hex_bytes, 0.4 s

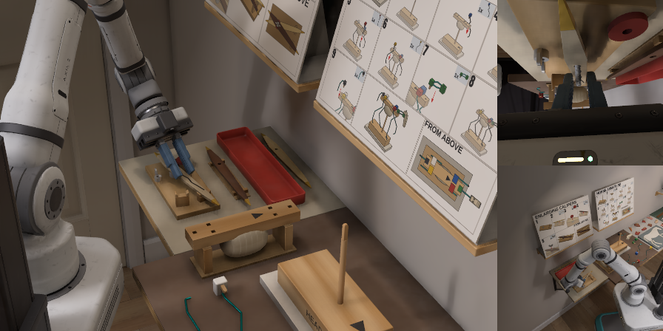R -139 900 1390, 45 64 -62, 81 1 59, 19. Base. Camera 1802, 0 54 84, 100 1 0

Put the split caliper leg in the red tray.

7937F87AD800800800FF8800800800
